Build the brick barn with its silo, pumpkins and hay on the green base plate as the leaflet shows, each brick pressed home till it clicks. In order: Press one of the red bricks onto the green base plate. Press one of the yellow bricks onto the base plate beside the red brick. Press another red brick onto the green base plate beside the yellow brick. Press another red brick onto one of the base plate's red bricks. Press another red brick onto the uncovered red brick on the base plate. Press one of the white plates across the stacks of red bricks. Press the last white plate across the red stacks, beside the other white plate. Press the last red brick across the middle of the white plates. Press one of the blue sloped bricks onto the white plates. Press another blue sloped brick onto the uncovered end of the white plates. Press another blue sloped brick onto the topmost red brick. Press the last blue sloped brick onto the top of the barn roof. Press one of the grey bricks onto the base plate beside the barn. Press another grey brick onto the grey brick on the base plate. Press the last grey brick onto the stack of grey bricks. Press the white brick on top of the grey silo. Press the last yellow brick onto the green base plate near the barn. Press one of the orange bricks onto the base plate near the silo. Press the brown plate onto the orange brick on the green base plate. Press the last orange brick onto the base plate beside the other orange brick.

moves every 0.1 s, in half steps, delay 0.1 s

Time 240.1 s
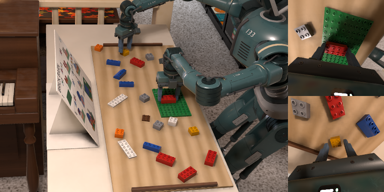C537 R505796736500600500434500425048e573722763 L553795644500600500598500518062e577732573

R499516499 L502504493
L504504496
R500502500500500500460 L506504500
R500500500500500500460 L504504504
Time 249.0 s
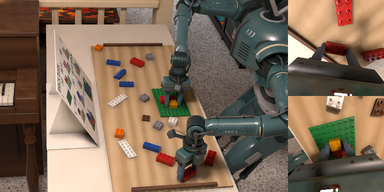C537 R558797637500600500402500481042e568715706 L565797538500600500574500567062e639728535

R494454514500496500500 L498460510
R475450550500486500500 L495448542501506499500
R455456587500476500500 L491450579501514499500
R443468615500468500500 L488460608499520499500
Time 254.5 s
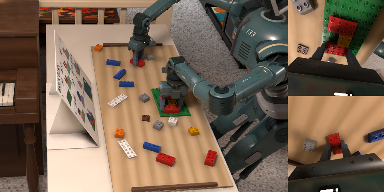C537 R521799715500600500443500418030e573720763 L555796629499600500598501518062e586731561

L501516499
L501504499500500497512
L501500499
hold
hold
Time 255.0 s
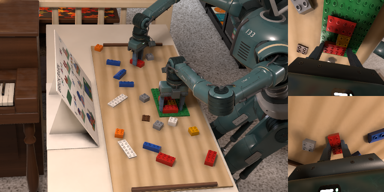C537 R520799715500600500443500418030e573720763 L555796628500600500598500518074e586732561

R500496500 L500496500
R500478497500498500500 L499478499
R505460487500496500500 L498458491500496500500
R520452457500486500500 L495450459500484500500
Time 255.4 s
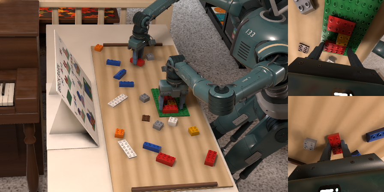C537 R520796715500600500443500418030e573719763 L555793628500600500598500518074e587731560

R536456421500474500500 L491456422500470500500
R546464396500466500500 L488466392500460500500
R550474386500464500500e480476443 L487478382500456500474
R552482382500464500500 L485484378497454500500e573490449
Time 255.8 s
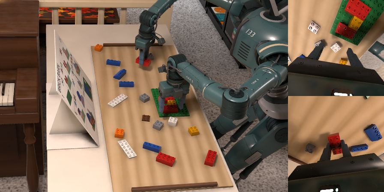C537 R528787698500600500460500408030e572714758 L553784611500600501592500540074e596727552

R552484382500464500500 L485490378499454499500e570488461
R552490382499462499500 L485496378500454500500
R552496382500462500500 L484500376500454500500
R552498382500462500500 L485504378497454500500
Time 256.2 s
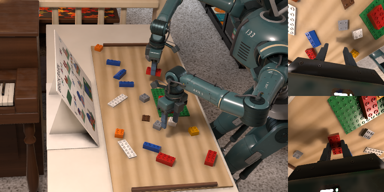C537 R539784673500600500486500401030e567711743 L550783585500600501573499568048e610726543

R550504386500464500500 L488510381497454500500
R544510397499468499500 L489516393499460501500
R538516414500474500500 L490520412500468500500
R525522442499482501500 L491522440500478500500
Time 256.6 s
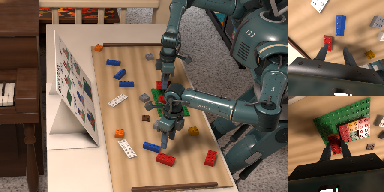C537 R549785650501600500511500401030e565713724 L547785561500600501549499587048e619727539

R516524467499488501500 L496524466497486500500
R506516486 L498516486
hold
hold
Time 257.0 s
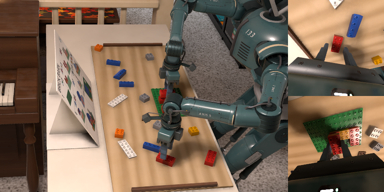C537 R552789644500600500518500402030e566716716 L546789555500600500541500591048e620728539

hold
hold
hold
R501500501
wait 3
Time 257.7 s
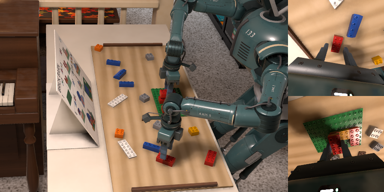C537 R552789644500600500518500402030e566716716 L546789555500600500541500591048e620728539

R499510499500502500500 L501516501
R497518497500504500500 L503530503
R500516497 L503538503
R503506497 L501534501501500501500
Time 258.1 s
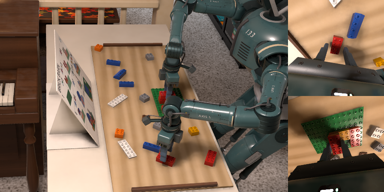C537 R552791644500600500516500401030e565717715 L547793555500600500541500591048e620729539

R501502501e500496500 L501526499
R500502506e500494503 L500516497
R496502504e500498503
R494502500e500502497 L500502503500500500460
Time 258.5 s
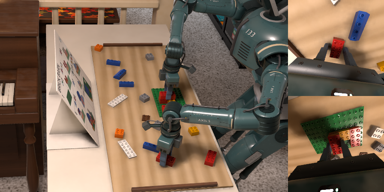C537 R552791644500600500516500401030e565717715 L547797555500600500541500591048e620730539

R499502496e500502494 L499500501500500500460
R504502496e500502497 L500500500500500500460
R503502500 L500500500500500500465
R500506506
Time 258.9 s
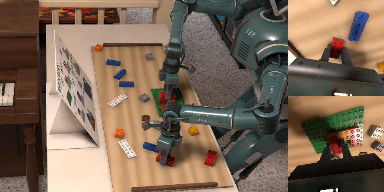C537 R552791644500600500516500401030e565717715 L547797555500600500541500591031e619730539

R498518504
R499532501
R500534500
R500530500
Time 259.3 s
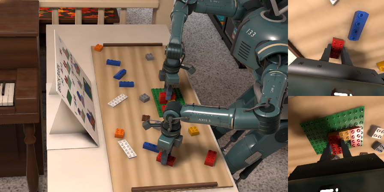C537 R552792644499600500516500401031e565718715 L547797555499600500541500591030e619730539

hold
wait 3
L496502498
hold
hold
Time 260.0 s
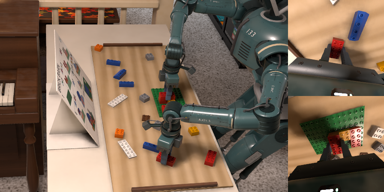C537 R552792644499600500516500401030e565718715 L547797555499600500541500591030e619730539

hold
R500514500
R500502500500500497512
R500500500
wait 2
